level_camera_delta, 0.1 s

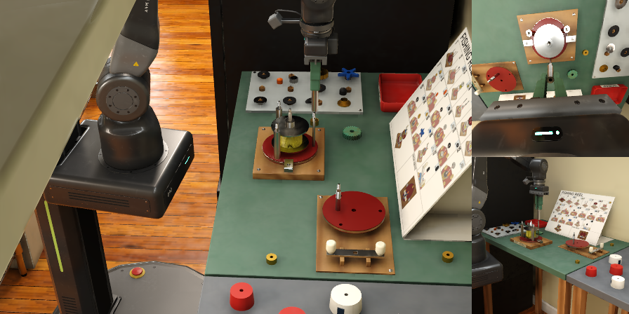R 137 851 1461, 0 100 0, 10 0 100, 13. Base. Camera 1041, -2 58 81, 100 4 0

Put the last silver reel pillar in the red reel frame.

R499503500500500500487 B500500500
